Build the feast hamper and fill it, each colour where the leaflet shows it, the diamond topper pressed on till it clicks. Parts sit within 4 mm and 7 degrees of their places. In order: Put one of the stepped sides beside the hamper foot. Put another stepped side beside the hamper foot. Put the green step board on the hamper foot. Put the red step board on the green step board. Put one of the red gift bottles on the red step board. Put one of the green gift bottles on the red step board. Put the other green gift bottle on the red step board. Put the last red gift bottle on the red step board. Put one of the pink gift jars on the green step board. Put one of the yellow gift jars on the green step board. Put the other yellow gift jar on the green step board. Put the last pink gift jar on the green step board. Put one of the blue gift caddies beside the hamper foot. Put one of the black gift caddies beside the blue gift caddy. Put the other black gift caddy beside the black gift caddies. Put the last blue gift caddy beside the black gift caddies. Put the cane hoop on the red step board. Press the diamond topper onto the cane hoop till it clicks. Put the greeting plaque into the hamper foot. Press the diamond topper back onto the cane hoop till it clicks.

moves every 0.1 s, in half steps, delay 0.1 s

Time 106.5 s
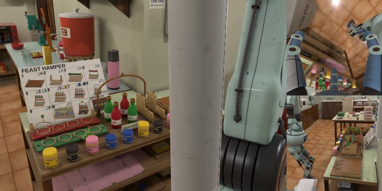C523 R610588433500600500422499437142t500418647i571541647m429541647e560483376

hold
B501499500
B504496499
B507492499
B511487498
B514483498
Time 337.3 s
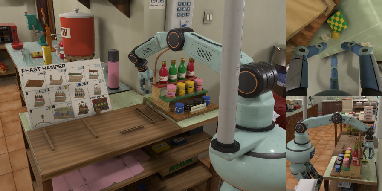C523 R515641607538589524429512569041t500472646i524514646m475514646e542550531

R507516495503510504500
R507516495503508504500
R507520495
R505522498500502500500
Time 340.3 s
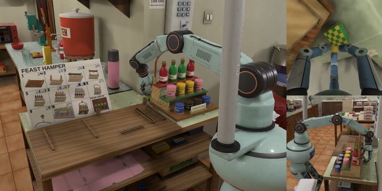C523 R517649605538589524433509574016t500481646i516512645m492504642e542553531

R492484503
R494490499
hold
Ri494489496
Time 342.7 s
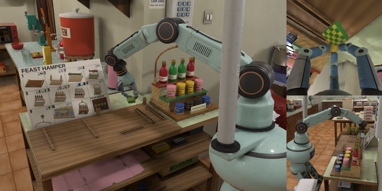C523 R490634561543589515447510584017t500480646i518510646m492504642e528538510

R493502456495540497500
R495502457495540497500
R495502457496540498500
R495504457496540498500
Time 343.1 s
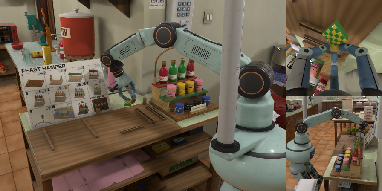C523 R488635551547589499475514596017t500480646i518510646m492504642e526542510

R496504455495540497500
R495504457495540497500
R495504457496540498500
R495508457496538500500
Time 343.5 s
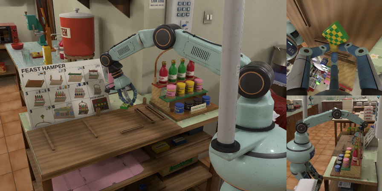C523 R487636541546587483505517598017t500480646i518510646m492504642e526544510

R495518453494538499500
R495530453495534497500
R497540467496522498500
R499540484500510500500
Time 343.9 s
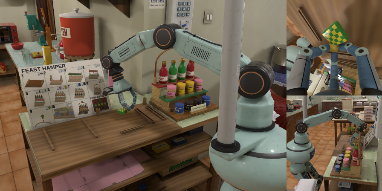C523 R486639530540586469532519593017t500480646i518510646m492504642e526544510

R500526496
hold
R500502500499500502500
hold
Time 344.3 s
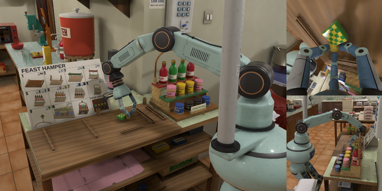C523 R486645528539586467536519591017t500480646i518510646m492504642e525547510

hold
R500508500
R500514500
R500516500
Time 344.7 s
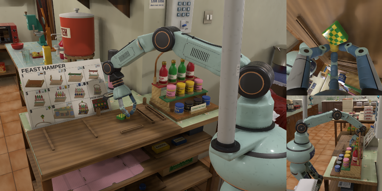C523 R486646528538586466536520591017t500480646i518510646m492504642e525547510

R500512500
R500508500
R500506500
hold
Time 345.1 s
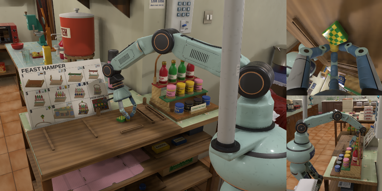C523 R486649528538586466536520591017t500480646i518510646m492504642e525549511

hold
Rt500505498i494493496
Rt500502499i498498499
R500500500t500499500i501500500m499501500
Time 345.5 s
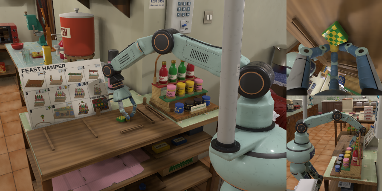C523 R486649528538586466536520591017t500480646i518510646m492504642e525549511

Rt500497500i503501500m497502500
Rt500495500i505502500m495503501
Rt500482500i516508500m481511503
Rt500471500i524514500m470517504
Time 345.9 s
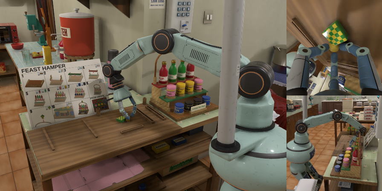C523 R486649528538586466536520591023t500477646i520512646m490506642e525549511

Rt500476500i522513500m471516503
Rt500487500i522513501m480511502
Ri522513501
Ri524514501
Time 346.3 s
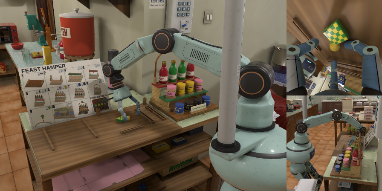C523 R486648528538586467536520591072t500450646i531518644m460523646e525548511

Ri526515500m498501500
Ri527516500m499501500
Ri529516500
Ri530517500
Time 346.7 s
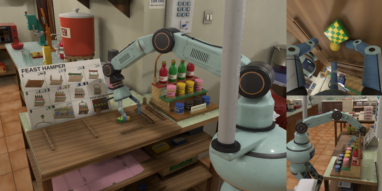C523 R486648528538586467536519591078t500449646i534520644m456525647e525548511

Ri532518499
Ri533519499
Ri535519498
Ri536520497
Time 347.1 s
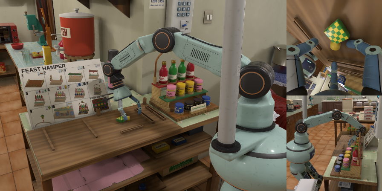C523 R486647528538586467536519591079t500449646i536521645m456525647e525547510

Ri537521497
Ri538521496
hold
Ri538521495
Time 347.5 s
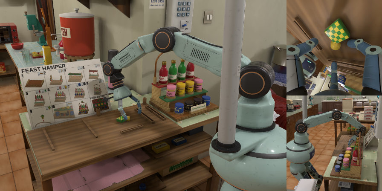C523 R486647528537587467536519591081t500449646i538522645m456525647e525547510

R499514502i538521495
R499510502i539521494
R499506502
R499500502
R499492502
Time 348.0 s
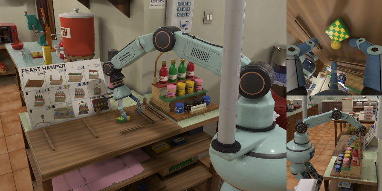C523 R486646528537587467536519591085t500449646i543525645m456525647e525546510

R497482501
R494474499499492502500i521512495
R492470498501482507500i508504498
R491472495503474513500i480489505
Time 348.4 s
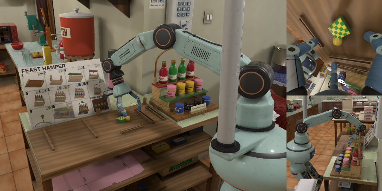C523 R485642528537587468533519592107t500449646i573541641m456525647e526543509

R487480495504468518500i472485506
R487486495503466520500i475486504
R487490495503464520500i486492501
R485492495505464521500
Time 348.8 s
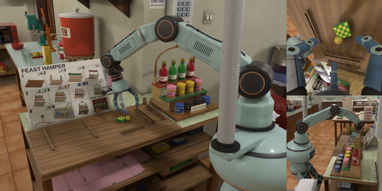C523 R482637527532592478510520598090t500449646i551529646m456525647e527534506

R483494494505464521500
R485496495504466518500
R484498496505466521500i499500500
R484498496505466521500
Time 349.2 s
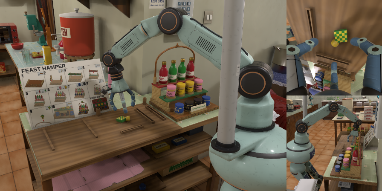C523 R479636527523597489481516597086t500449646i545526646m456525647e529527502

R485498495505466521500
R483498494503466520500
R482498495503466520500
R480498494505470516500
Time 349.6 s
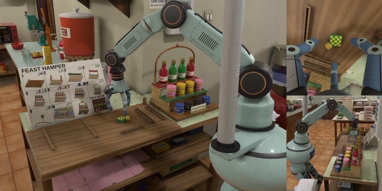C523 R475636526509599497454507589086t500449646i544526646m456525647e532520499

R479498494504478513500
R484500496501488507500
hold
R500500500500500500500
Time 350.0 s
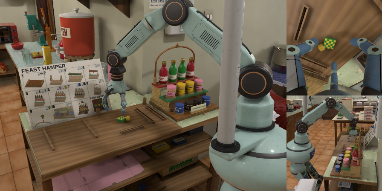C523 R471636525500600500440500580086t500449646i544526646m456525647e532518498

hold
R502502501
R502512501
R503526499500502500500
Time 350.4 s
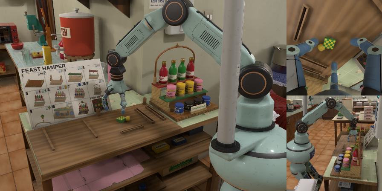C523 R471636525500600500439500580086t500449646i544526646m456525647e532518498

R503538499500504500500
R502546501
R500544500499502502500
R500540500
